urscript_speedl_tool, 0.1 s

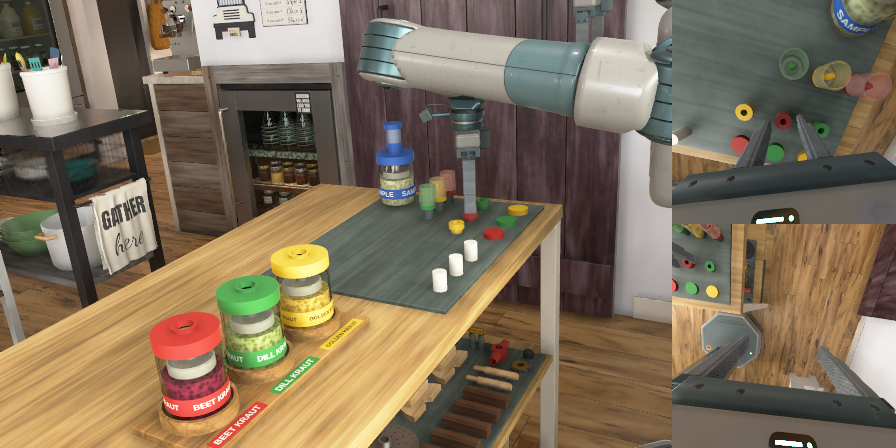R 564 255 1621, 0 100 0, 53 0 85, 128. L 242 486 1407, 0 100 0, 17 0 99, 48. Base. Camera 532, -3 34 94, 100 10 0

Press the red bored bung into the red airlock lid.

speedl(in_tool([0.000, 0.000, 0.000, 0.00, 0.00, 0.00]), a=5) # right
rq_move(0) # right
speedl(in_tool([0.001, 0.000, 0.025, 0.00, 0.00, 0.00]), a=5) # left
rq_move(160) # left
set_base([0.000, 0.000, 0.00])
